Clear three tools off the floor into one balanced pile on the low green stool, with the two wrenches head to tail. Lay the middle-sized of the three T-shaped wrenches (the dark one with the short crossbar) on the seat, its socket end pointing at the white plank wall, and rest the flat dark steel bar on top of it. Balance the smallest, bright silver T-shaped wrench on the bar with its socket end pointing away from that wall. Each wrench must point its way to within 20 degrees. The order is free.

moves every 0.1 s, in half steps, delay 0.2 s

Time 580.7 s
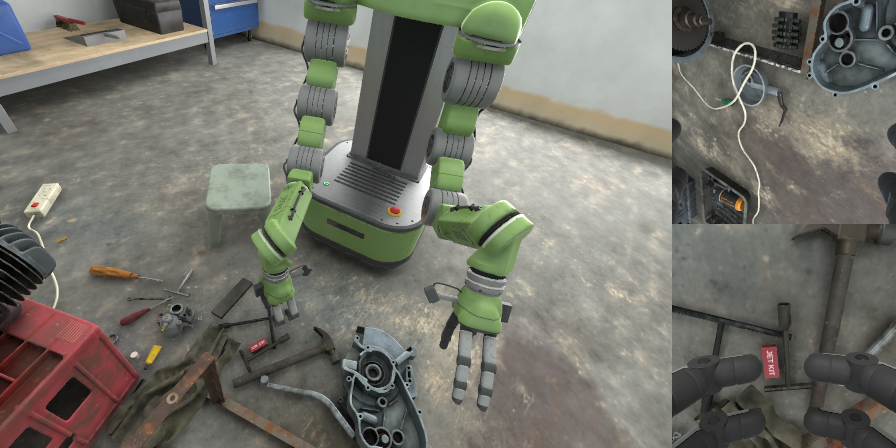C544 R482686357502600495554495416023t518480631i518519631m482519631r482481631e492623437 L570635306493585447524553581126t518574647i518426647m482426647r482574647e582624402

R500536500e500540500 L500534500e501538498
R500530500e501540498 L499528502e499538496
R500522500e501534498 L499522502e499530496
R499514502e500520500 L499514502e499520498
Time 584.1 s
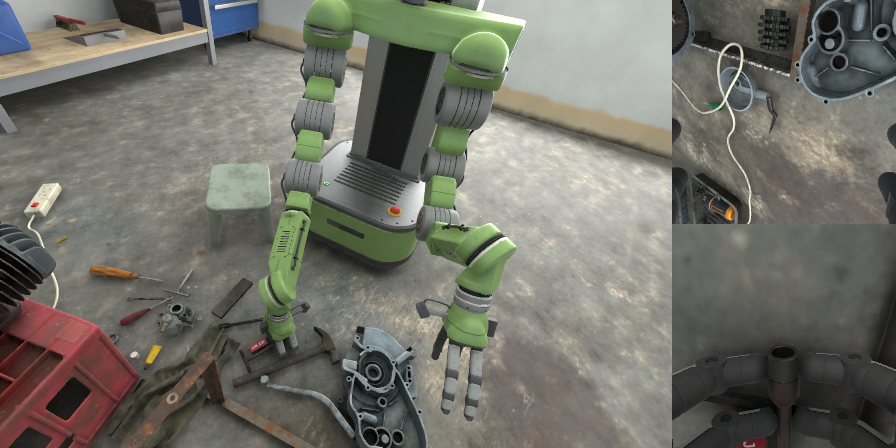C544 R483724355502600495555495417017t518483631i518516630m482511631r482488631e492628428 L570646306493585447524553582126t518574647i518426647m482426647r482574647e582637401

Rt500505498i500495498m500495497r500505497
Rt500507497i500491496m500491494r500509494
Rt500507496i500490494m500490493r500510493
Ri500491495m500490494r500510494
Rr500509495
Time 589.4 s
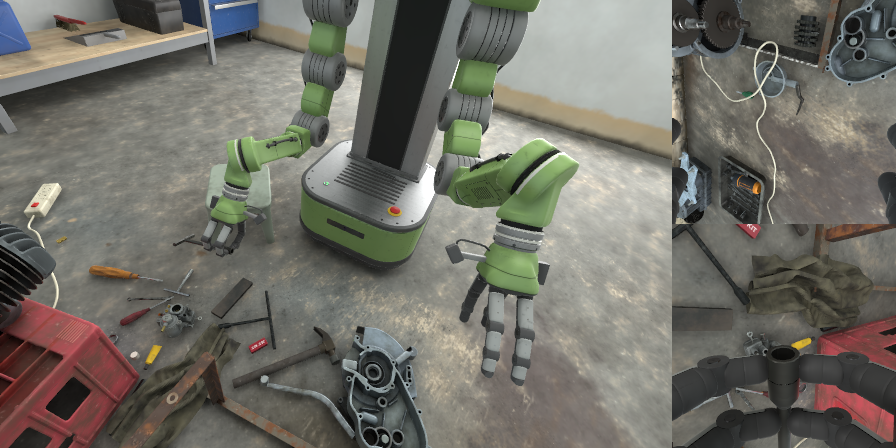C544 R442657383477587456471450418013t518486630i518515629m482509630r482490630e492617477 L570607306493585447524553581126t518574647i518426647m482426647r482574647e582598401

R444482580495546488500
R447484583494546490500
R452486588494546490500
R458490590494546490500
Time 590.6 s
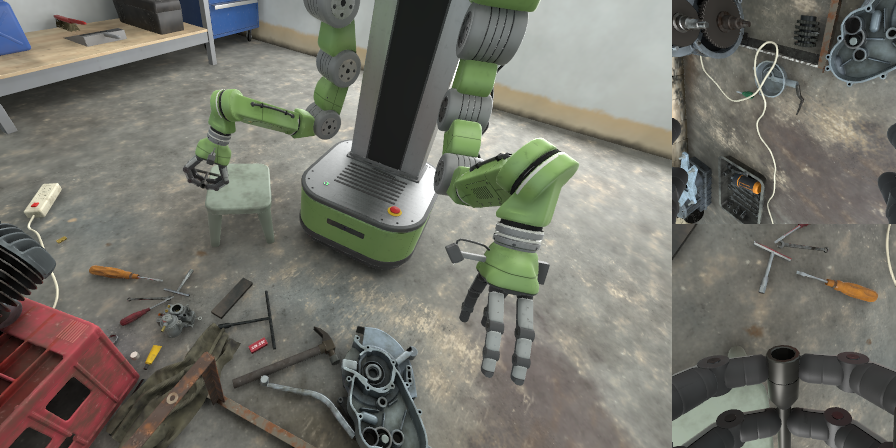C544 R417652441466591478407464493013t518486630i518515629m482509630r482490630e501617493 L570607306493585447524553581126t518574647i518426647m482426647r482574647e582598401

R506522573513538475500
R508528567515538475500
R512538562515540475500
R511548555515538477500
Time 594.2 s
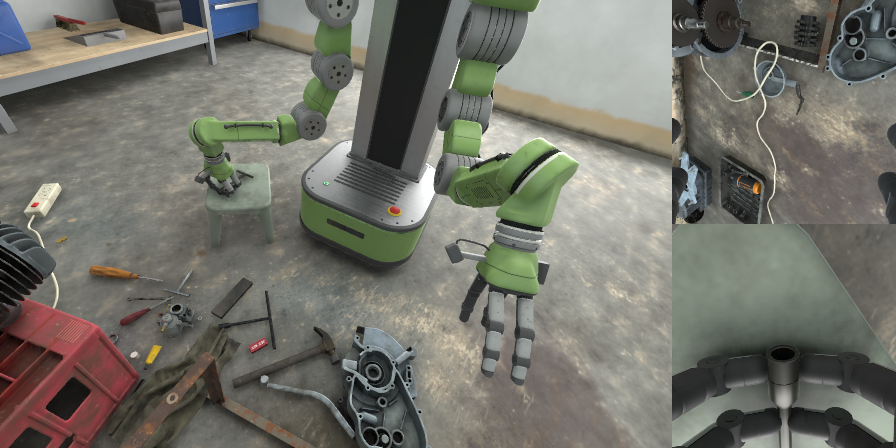C544 R421680470503598519411494546014t518485630i518515630m482510631r482490631e490616488 L570607306493585447524553581126t518574647i518426647m482426647r482574647e582598401

Rt500497500i500502500m500503500r500496500
Rt500493500i500507500m500510500r500490500
Rt500493501i500506500
Rt500493502i500503501
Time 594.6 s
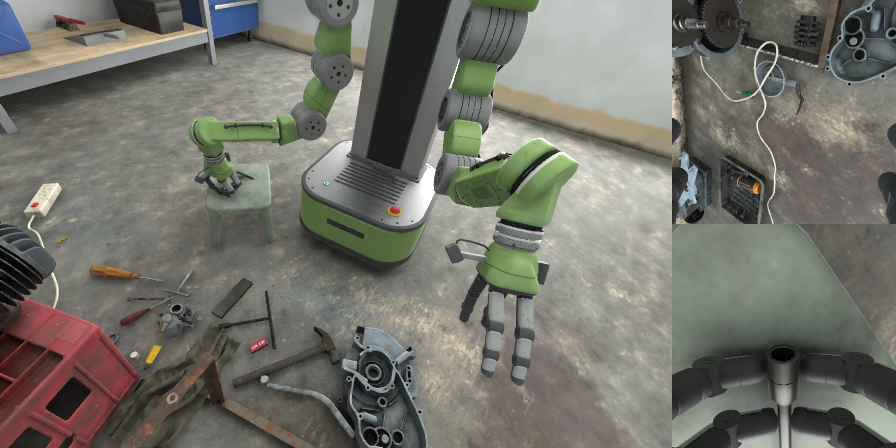C544 R421680470504598519411494546018t518483630i518517630m482511631r482488631e490616488 L570607306493585447524553581126t518574647i518426647m482426647r482574647e582598401

Ri500500501
hold
Ri500499500
hold
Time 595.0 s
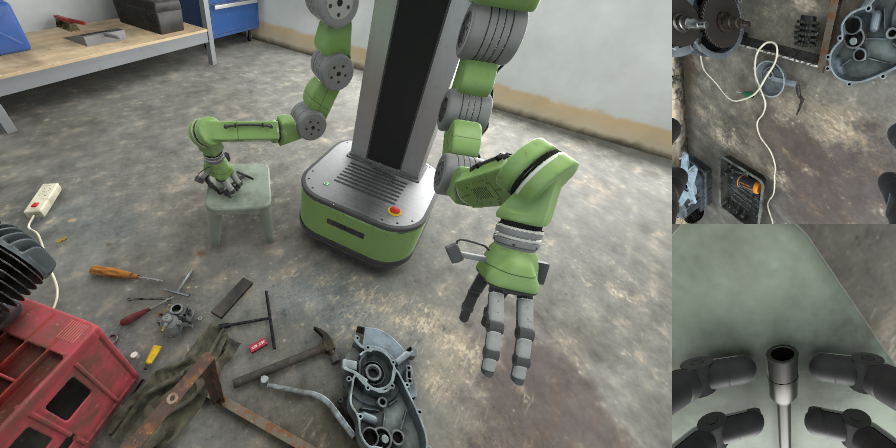C544 R421680470503598519411494546029t518476630i518521631m482521631r482479631e490616488 L570607306493585447524553581126t518574647i518426647m482426647r482574647e582598401

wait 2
Rt500499502
hold
Rt500500502
Rt500500501
hold
Rt500500501
R502490501t500493501i500506500m500507500r500494500
R502468501t500486502i500511500m500512500r500489500
R495442495497500503500t500490500
R488424484494500507500t500496499
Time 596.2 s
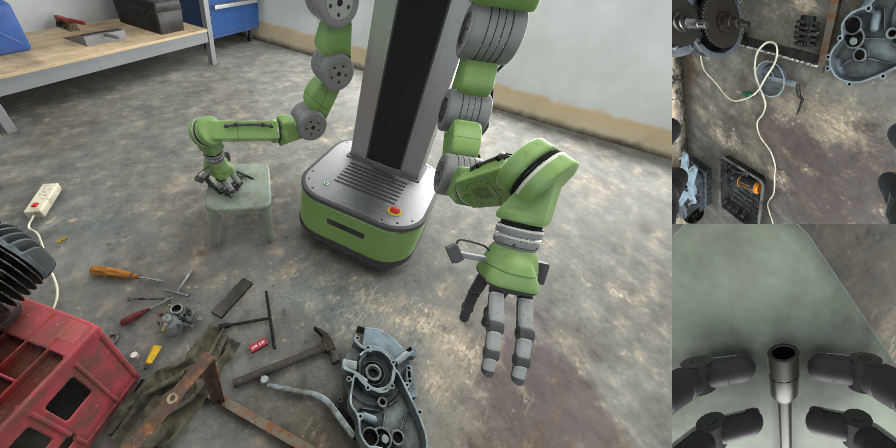C544 R422679470504598519411494546030t518476631i518522631m482521631r482478631e490616488 L570607306493585447524553581126t518574647i518426647m482426647r482574647e582598401

R479428463489500509500t500501499i500503500
R468448437484498514500
R463468419478498519500t500501500
R466480407475500522500
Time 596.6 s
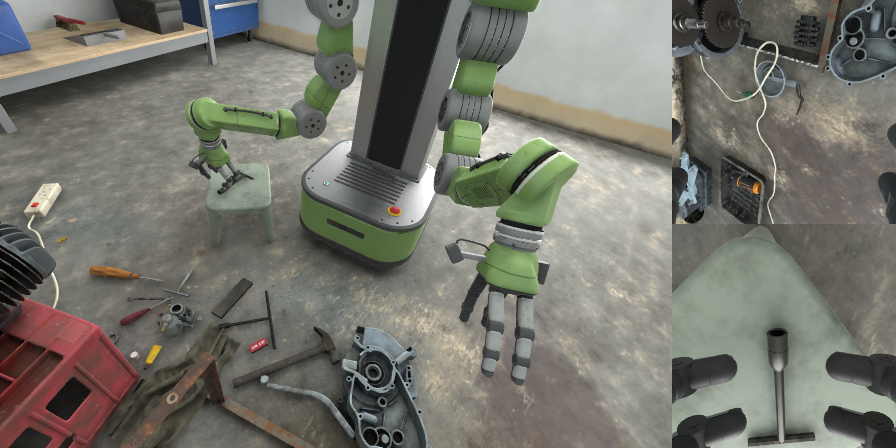C544 R419665466499599514412492546049t518467631i518532631m482532631r482468631e489614488 L570607306493585447524553581126t518574647i518426647m482426647r482574647e582598401

R477490404476500520500
R486498403476498518500
R497504401477498514500
R510506399479498509500
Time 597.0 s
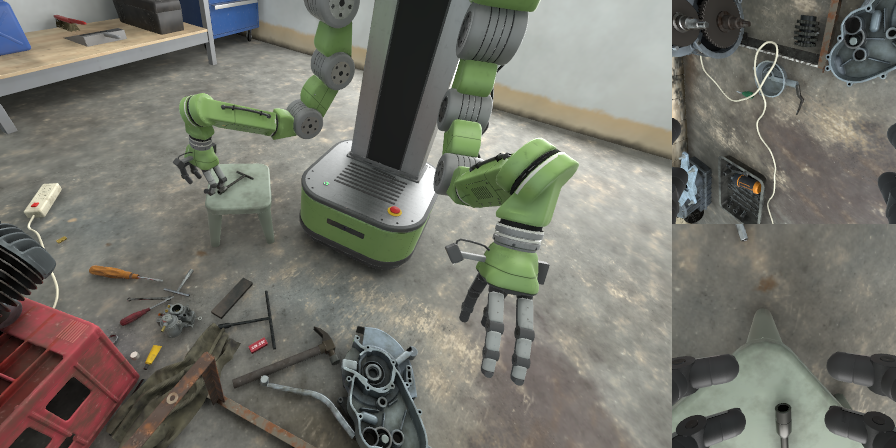C544 R411660446484599498413487547049t518467631i518532631m482532631r482468631e487614485 L570607306493585447524553581126t518574647i518426647m482426647r482574647e582598401

R523510403484498504500
R537516407488500497500
R548518412494500492500
R560520419497498489500
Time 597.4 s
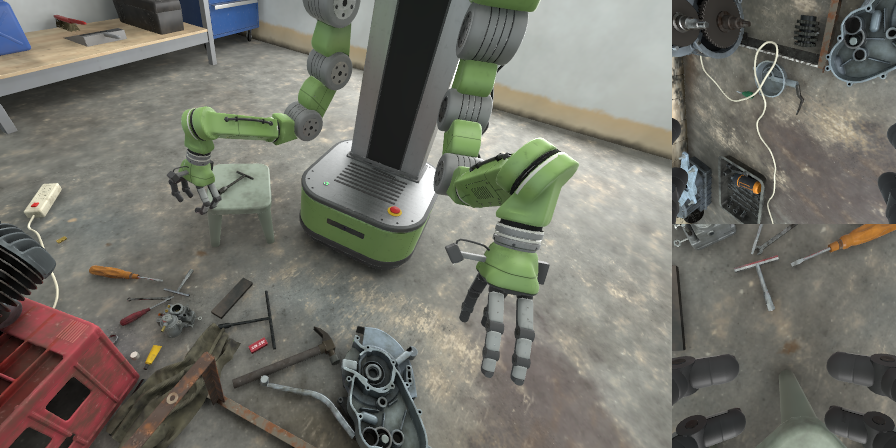C544 R413661424477596485413487548049t518467631i518532631m482532631r482468631e486614481 L570607306493585447524553581126t518574647i518426647m482426647r482574647e582598401

R570524430499498489500
R578530439499500489500
R579534450498500491500
R575536461498500493500
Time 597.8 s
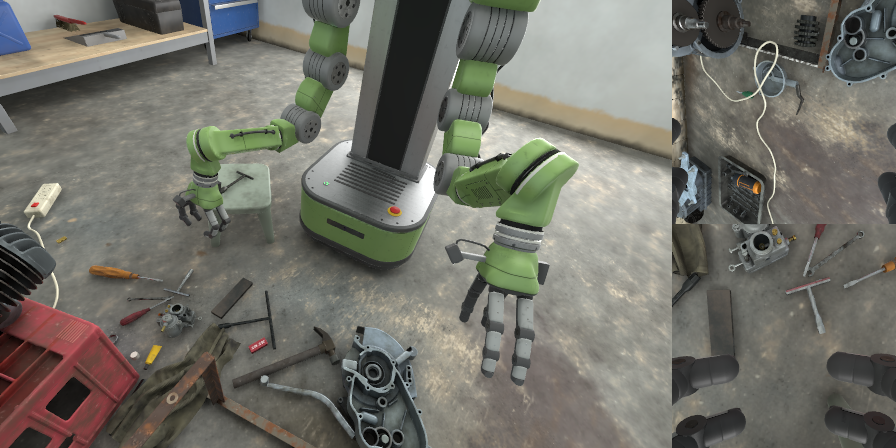C544 R425666406484597483412494548049t518467631i518532631m482532631r482468631e485613475 L570607306493585447524553581126t518574647i518426647m482426647r482574647e582598401

R561538474499500496500
R544540483
R526532491
R511514497
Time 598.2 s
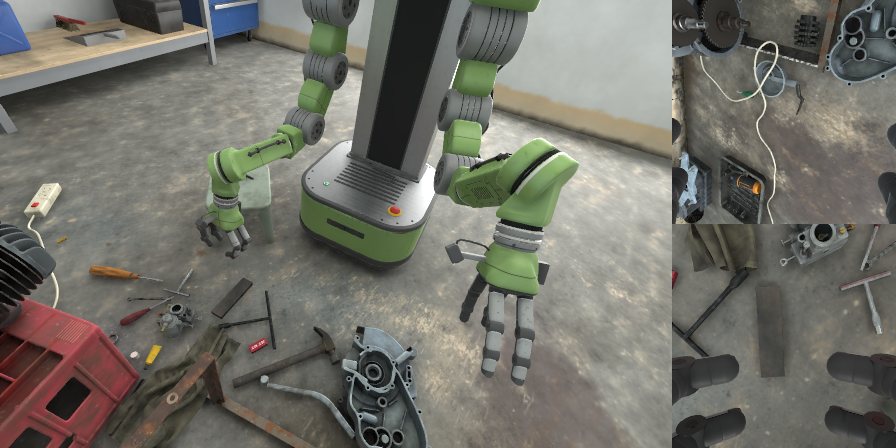C544 R441674397488598483412498548049t518467631i518532631m482532631r482468631e489613473 L570607306493585447524553581126t518574647i518426647m482426647r482574647e582598401

R502502501
hold
hold
R500502500e498508499 L499502502
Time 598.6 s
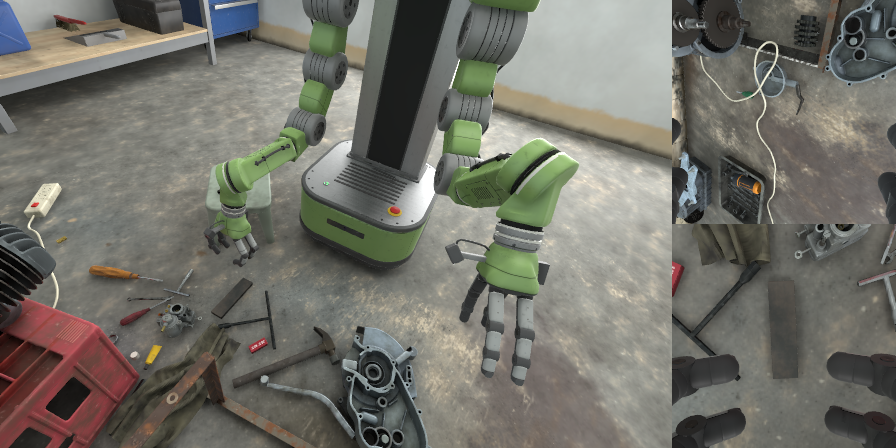C544 R444678396489598482412499548049t518467631i518532631m482532631r482468631e490614473 L570607306493585447524553581126t518574647i518426647m482426647r482574647e582598401

R500514500e498520499 L499514502e500516500
R500528500e498534499 L500530500e500530500
R500542500e498544499 L502542501e500542500
R500552500e498550499 L502550501e499550502
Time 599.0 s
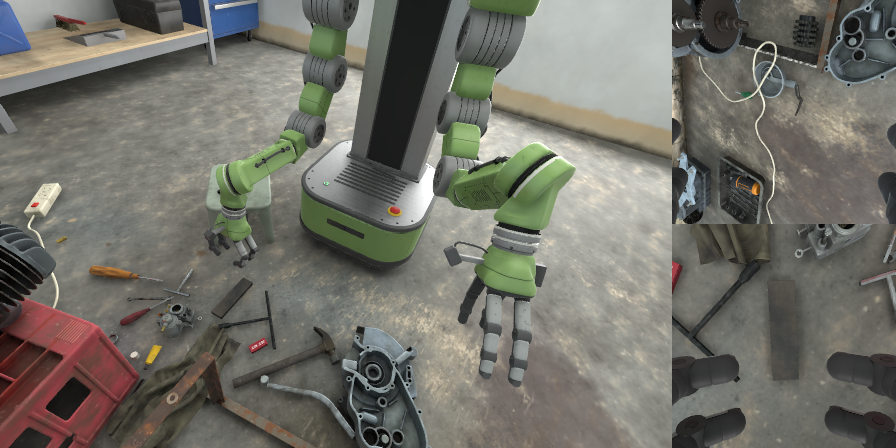C544 R444682396489598482412499548049t518467631i518532631m482532631r482468631e490618473 L569611306493585447524553582126t518574647i518426647m482426647r482574647e582601401

R500556500e498548499 L500556500e501552504
R499552502e498546499 L499550502e499550502
R499546502e500546500 L499544502e500546500
R500542500e500546500 L500542500e501544498
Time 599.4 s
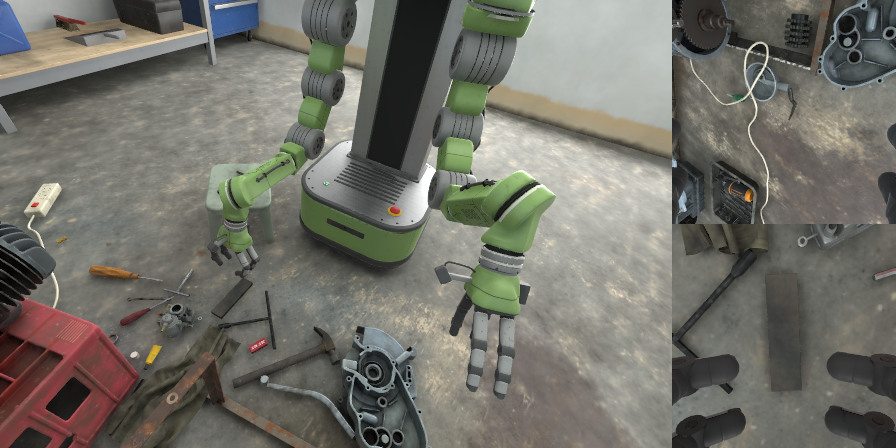C544 R444693396489598482412499548049t518467631i518532631m482532631r482468631e490626473 L570621306493585447524552582126t518574647i518426647m482426647r482574647e582610402

R500538500e498544499 L500540500e501544498
R500528500e500542500 L499528502e500538494
R500512500e500524500 L499512502
R500502500
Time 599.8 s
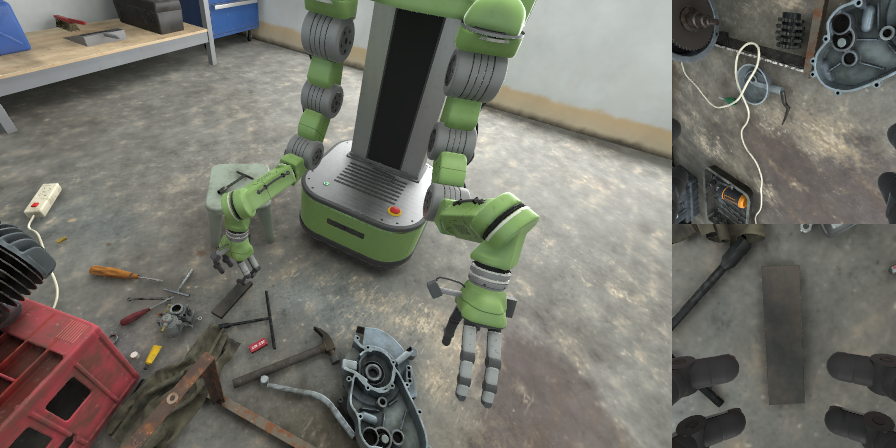C544 R444702396489598482412499548049t518467631i518532631m482532631r482468631e490636473 L570630306493585447524553582126t518574647i518426647m482426647r482574647e582620402

hold
hold
hold
R494518490505500495500
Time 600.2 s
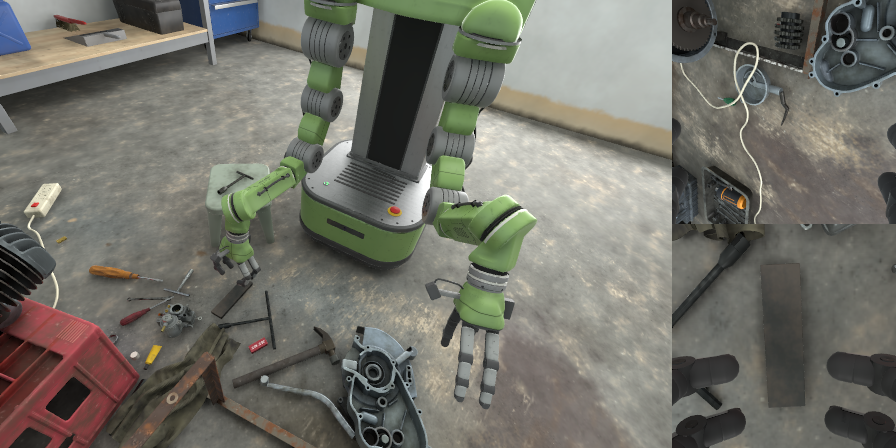C544 R444702396489598482412499548049t518467631i518532631m482532631r482468631e490639473 L570631306493585447524553581126t518574647i518426647m482426647r482574647e582622401

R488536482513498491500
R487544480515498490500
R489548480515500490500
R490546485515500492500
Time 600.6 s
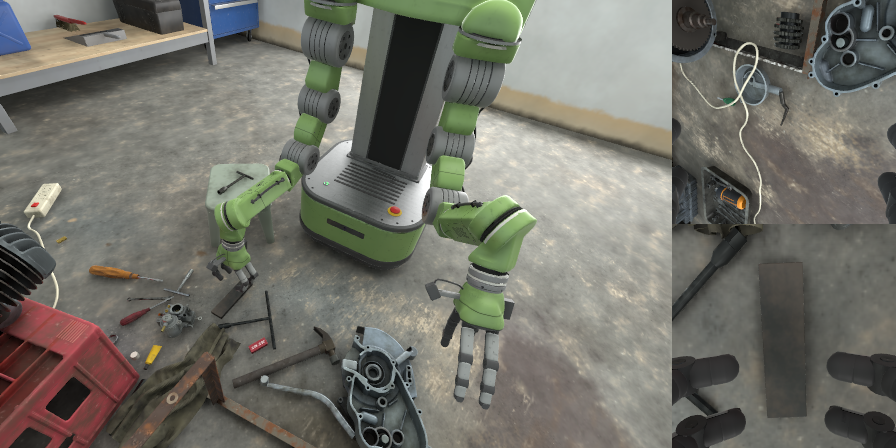C544 R443708393493599489412499547049t518467631i518532631m482532631r482468631e486637468 L569631306493585447524553582126t518574647i518426647m482426647r482574647e582622401

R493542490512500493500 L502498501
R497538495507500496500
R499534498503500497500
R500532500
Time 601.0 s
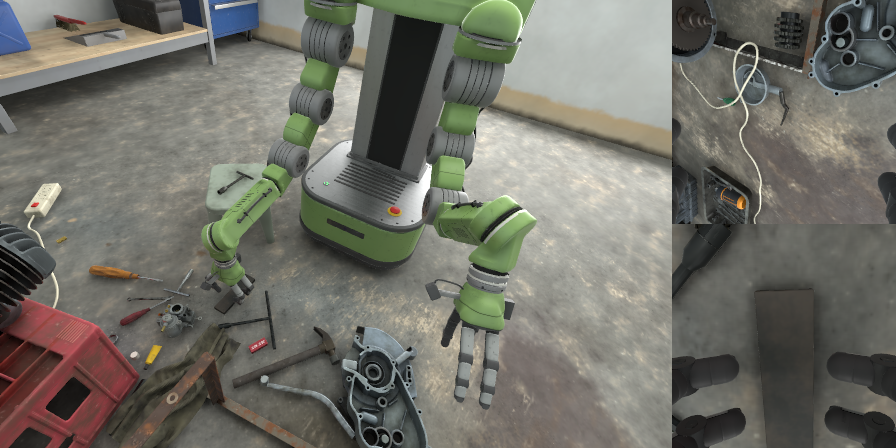C544 R441718390500600499412500547049t518467631i518532631m482532631r482468631e479631455 L570631306493585447524553581126t518574647i518426647m482426647r482574647e582622401

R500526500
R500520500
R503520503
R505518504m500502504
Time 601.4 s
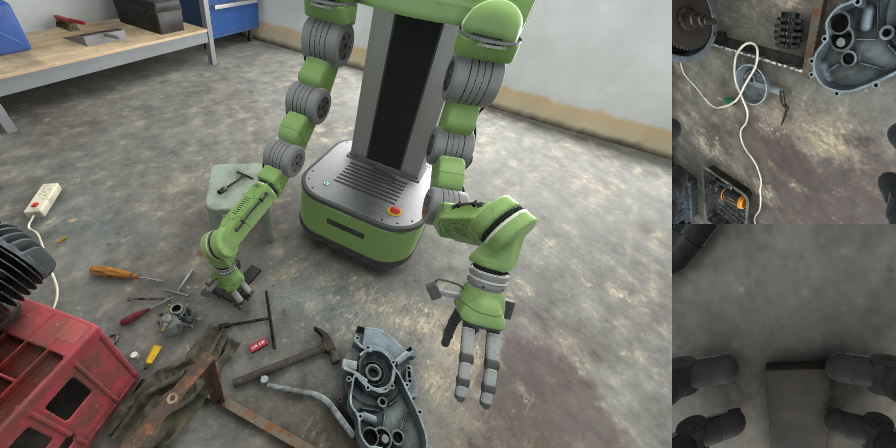C544 R441724390500600500412500547049t518467631i518532631m482532629r482468631e476628450 L570631306493585447524553581126t518574647i518426647m482426647r482574647e582622401

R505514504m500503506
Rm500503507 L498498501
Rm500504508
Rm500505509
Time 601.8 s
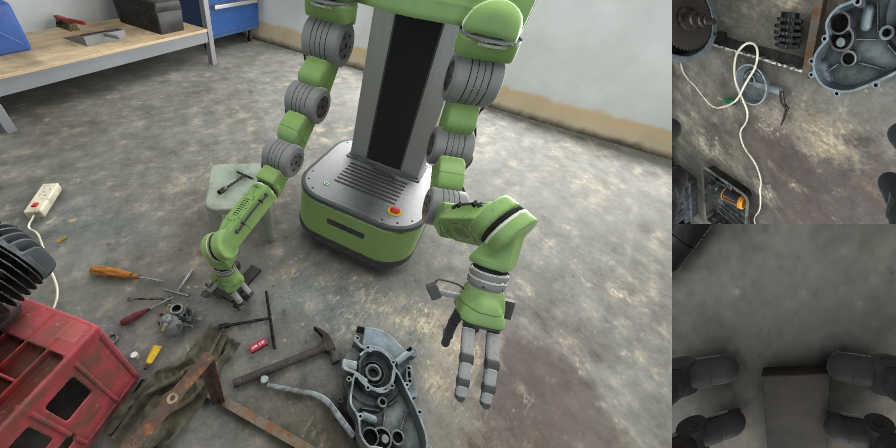C544 R440725390500600501412499547049t518467631i518532631m482530626r482468631e475627449 L570631306493585447524553581126t518574647i518426647m482426647r482574647e582622401

R507502504m500505510e499492502 L500488500e501490498
R507486504m500506510e499476502 L500472500e501474498
R505472504m500506508e501464504 L500456500e500460500
R503460503m500505505e502464507 L499452502e501456498
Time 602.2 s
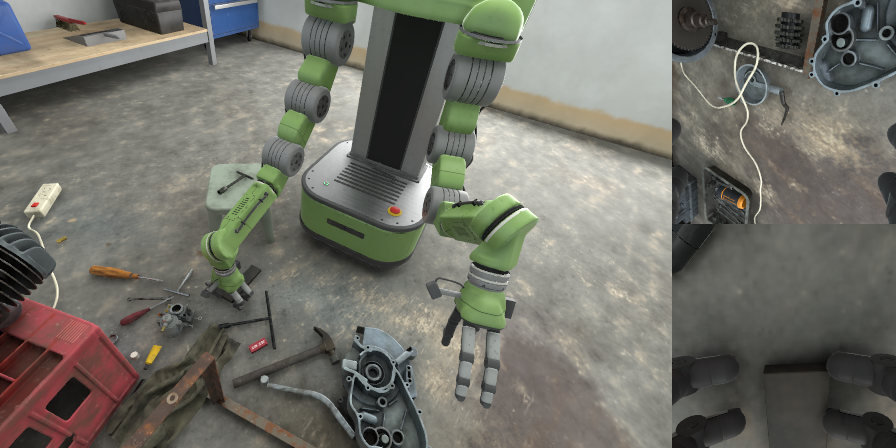C544 R441723390500600501412500547049t518467631i518532631m482532633r482468631e475624449 L570629306493585447524553582126t518574647i518426647m482426647r482574647e582620401

R500456500m500499498e501462502 L501458502e500460500
R499468502m500496495e497460495 L502470501e499468502
L500486500
R500496500m500498497
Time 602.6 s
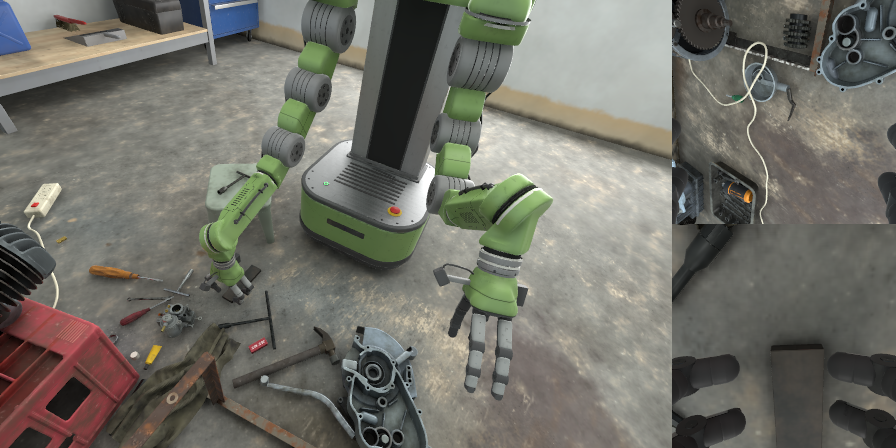C544 R441716390501600500412501547049t518468631i518532631m482535636r482468631e475619450 L570620306493585447524553581126t518574647i518426647m482426647r482574647e582613401

hold
hold
hold
R500470500
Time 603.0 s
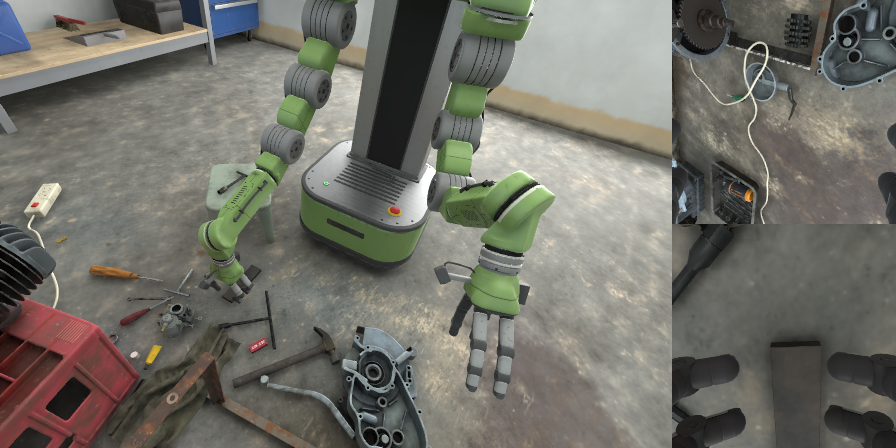C544 R441715391501600500412501547049t518467631i518532631m482532632r482468631e475616449 L570620306493585447524553581126t518574647i518426647m482426647r482574647e582611401

R500440500498500501500
R501422502490500507500
R504416509480500513500
R510418524470500518500
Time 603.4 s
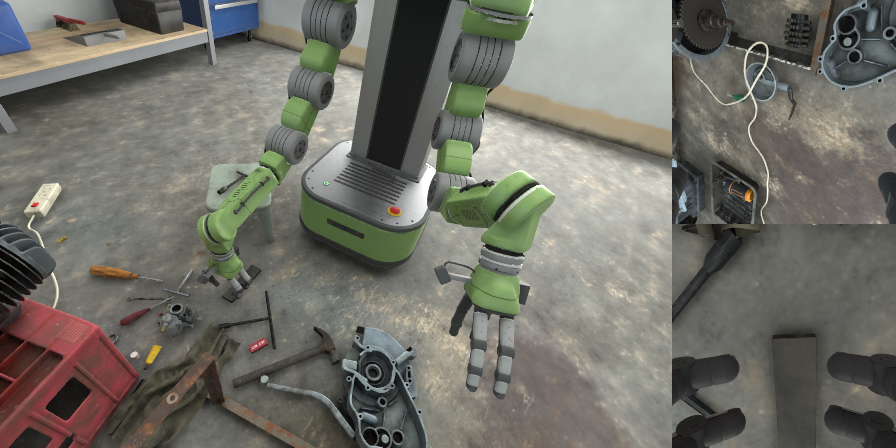C544 R441707390499600498412501547049t518467631i518532631m482532632r482468631e477618453 L570620306493585447524553581126t518574647i518426647m482426647r482574647e582611401

R516426538462500523500
R526456561472500517500
R534490578485500510500
R533524576492500506500
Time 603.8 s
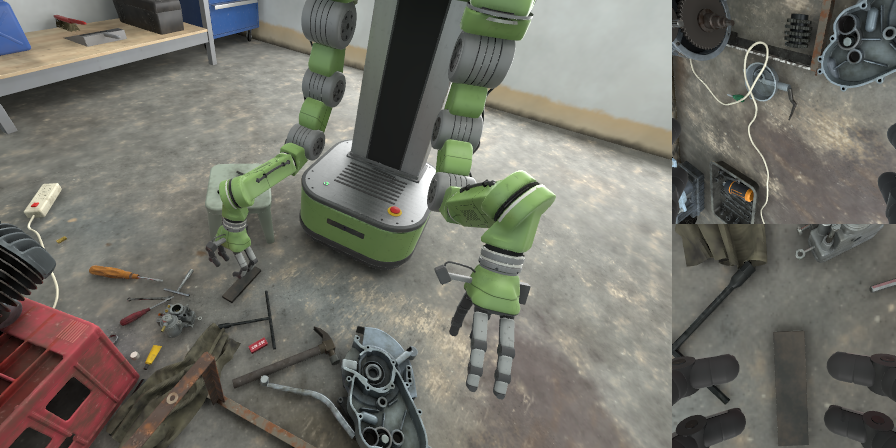C544 R443690396485596475412499548049t518467631i518532631m482532632r482468631e490627474 L570620306493585447524553581126t518574647i518426647m482426647r482574647e582611401

R526546561
R517554542499500502500
R511548526
R505528512
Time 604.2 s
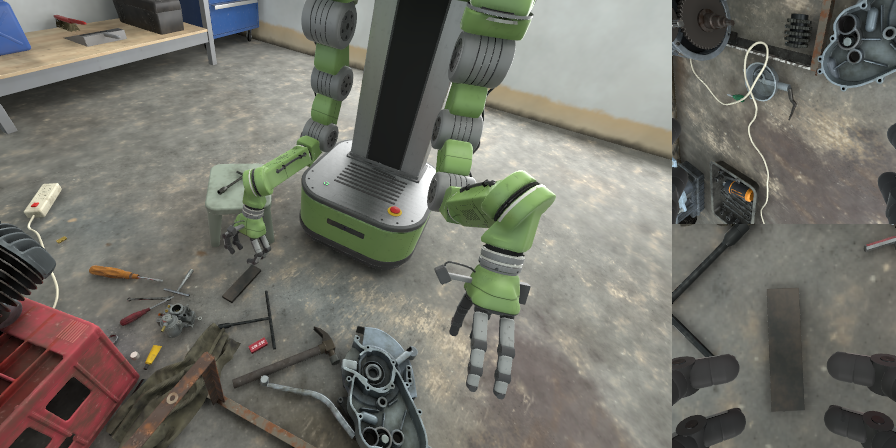C544 R450696410482594471412498548049t518467631i518532631m482532632r482468631e501630493 L570620306493585447524553581126t518574647i518426647m482426647r482574647e582611401

hold
hold
hold
R493512490505500495500
R487526480513500491500
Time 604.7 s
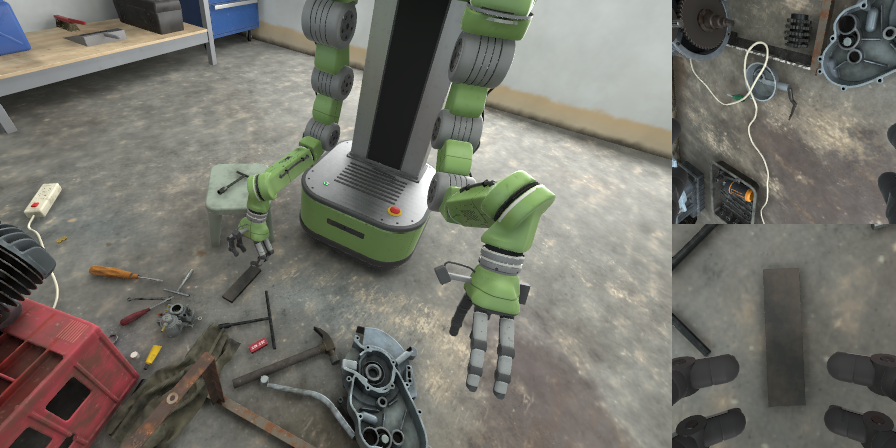C544 R451701412481594471412497548049t518467631i518532631m482532632r482468631e502630495 L570620306493585447524553581126t518574647i518426647m482426647r482574647e582611401

R484534475518502486500
R484536477521502485500
R483534479520502487500
R486534482518502488500
